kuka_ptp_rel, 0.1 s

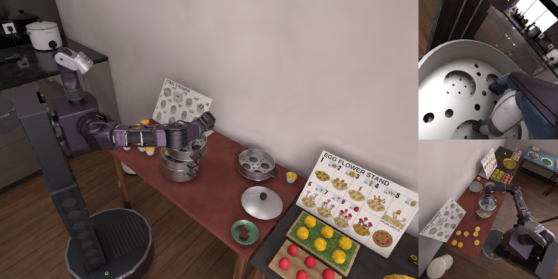R joints 100 44 -115 81 137 -79 -102, 465 -173 200, 0 -1 -100, -61 79 -1, 44, tips 13 12 104, 19 70 105, 6 67 104, -8 35 47, -18 35 43. Torso joints 648. Base. Camera -52 -1064 1044, 47 64 -61, 83 -56 4

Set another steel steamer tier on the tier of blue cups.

PTP_REL {A1 -0.58, A2 -1.90, A3 0.24, A4 0.57, A5 -0.27, A6 0.36, A7 -0.64}
GRIP(29.8)
